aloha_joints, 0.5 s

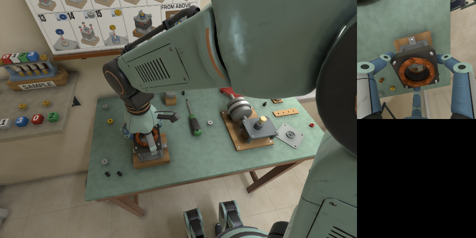R joints -36 6 110 -7 56 -95, 330 242 109, -1 1 -100, -70 71 2, 89, tips 0 -60 147, 42 25 147, -42 25 146. Torso joints 150. Base. Camera 55 196 571, 57 -12 -81, -20 -98 0
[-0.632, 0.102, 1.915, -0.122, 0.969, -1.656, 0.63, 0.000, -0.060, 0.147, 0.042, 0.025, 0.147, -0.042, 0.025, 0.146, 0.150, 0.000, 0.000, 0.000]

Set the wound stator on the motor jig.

[-0.625, 0.137, 1.951, -0.128, 0.897, -1.652, 0.52, 0.000, -0.026, 0.142, 0.007, 0.001, 0.134, -0.007, 0.001, 0.133, 0.150, 0.000, 0.000, 0.000]
